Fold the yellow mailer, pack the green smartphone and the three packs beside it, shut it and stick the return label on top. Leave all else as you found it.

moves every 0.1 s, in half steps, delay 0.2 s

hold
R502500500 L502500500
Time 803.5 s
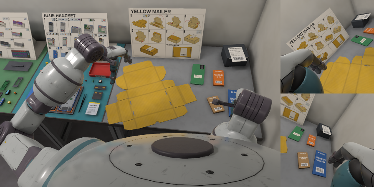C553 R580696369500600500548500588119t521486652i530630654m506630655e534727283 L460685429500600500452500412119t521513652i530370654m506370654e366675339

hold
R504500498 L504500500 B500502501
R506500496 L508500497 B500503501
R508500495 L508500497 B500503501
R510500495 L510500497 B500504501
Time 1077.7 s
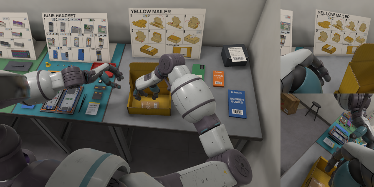C553 R490717412500600505401499511033t521526653i530594655m506565655e556691312 L453711434564577493489500401036t522470653i530414655m506414655e303678381

Rt500506500i500495500
Rt500506500i500495500
Rt500506500i500495500
Rt500506500i500495500
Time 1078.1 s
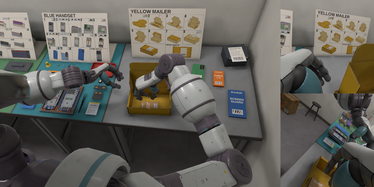C553 R490717412500600505401499511023t521533653i530588654m506565655e556691312 L452711434564577493489500401036t522470653i530414655m506414655e303678381

Rt500505500i500495500
Rt500505500i500495500
Rt500505500i500495500
Rt500505500i500495500
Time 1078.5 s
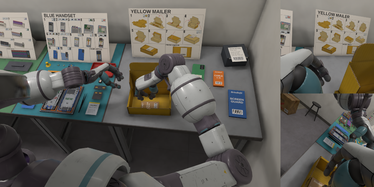C553 R490717412500600505401499511013t522540653i530582655m506565655e557691312 L452711434564577493489500401036t522470653i530414655m506414655e303678381

Rt500505500i500495500
Rt500505500i500495500
R511498493498506500500t500497500i500498500m500509500
R542494476496520500500t500492500i500503500m500513500
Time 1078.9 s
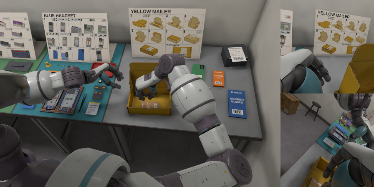C553 R490717412500600505401499511003t522546654i530576655m506565655e557691312 L452711434564577493489500401036t522470653i530414655m506414655e303678381

R569492462494530501500t500488500i500507500m500515500e546478432
R583492459494534501500t500488500i500510500m500512500
R589494466494536501500t500488500i500511500m500511500
R592498478496536500500t500488500i500511500m500511500
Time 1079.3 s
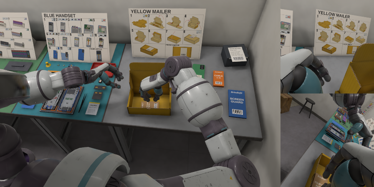C553 R500716407500600502404500527020t522538654i530579655m506579654e565687299 L452711434564577493489500401036t522470653i530414655m506414655e303678381

R595500484500536500500t500488500i500511500m500511500
R597502486500536500500t500488500i500511500m500511500
R598500494500536500500t500489500i500511500m500511500
R593500508500536498500t500489500i500511500m500511500
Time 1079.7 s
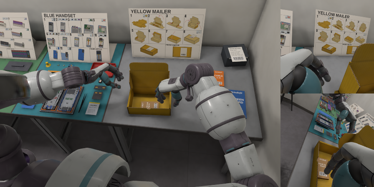C553 R521715401500600500415500552049t522523654i530593655m506593654e572681283 L452711434564577493489500401036t522470653i530414655m506414655e303678381

R588502525500536498500t500489500i500511500m500511500
R584502541500536500500t500489500i500510500m500511500
R585502551500536498500t500489500i500510500m500511500
R583500557502536498500t500489500i500511500m500511500
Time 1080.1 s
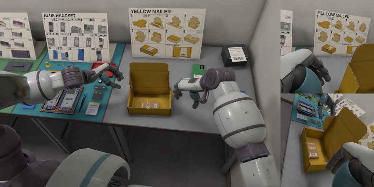C553 R541715404500600499432500574077t521510654i530607655m506607655e575678278 L452711434564577493489500401036t522470653i530414655m506414655e303678381

R579502557502536498500t500488500i500511500m500511500
R574506562502536498500t500489499i500509500m500511500
R566510567502536498500t500490498i500509499m500511500
R558516571502536498500i500507499
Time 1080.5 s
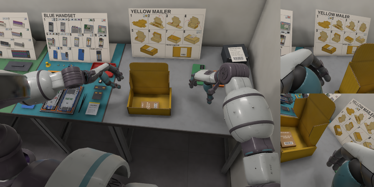C553 R559716416499600499455500589107t521494654i530622655m506621655e573679285 L453711434564577493489500401036t522470653i530414655m506414655e303678381

R553520576502536496500t500496499
R551522578502536496500
R549520578502536496500
R549520578502536496500
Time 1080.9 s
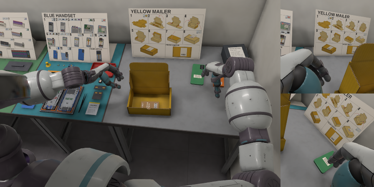C553 R572719431499600500481500598119t521486652i530628654m506630655e569681298 L453711434563577493489500401036t522470653i530414655m506414655e303678381

R549520578502536496500
R549522578504536496500
R540518567504530496500
R519510536
